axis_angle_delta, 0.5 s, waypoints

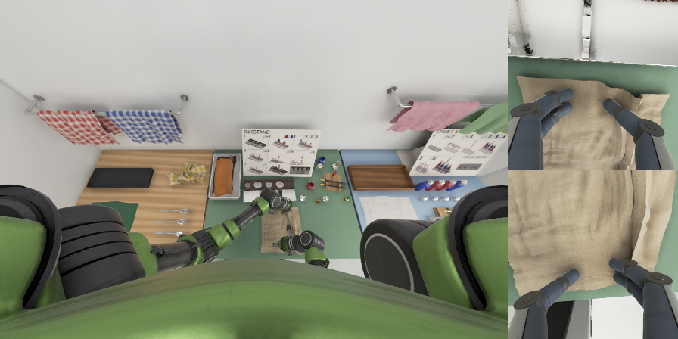R 145 -155 17, 0 -1 -100, 0 -100 1, 45, tips 0 -29 144, 12 31 146, -12 36 146. L 323 -141 17, 0 0 -100, 0 -100 0, 42, tips 0 23 146, 12 -36 147, -12 -38 147. Base. Head 0 63. Camera 93 0 960, 46 0 -89, 0 -100 0

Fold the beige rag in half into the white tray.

right position: -0.1 0.1 -0.3; rotation: 0.94 0.34 -0.03 0.4; gripper: 0.0; thumb: 0.0 3.3 -1.0; index: 0.0 -3.2 -0.8; middle: 0.0 -3.5 -0.7
left position: 0.0 0.0 -0.2; rotation: -0.94 0.13 -0.31 0.4; gripper: 3.2; thumb: 0.0 -1.1 -0.1; index: 0.0 0.1 0.0; middle: 0.0 0.1 0.0
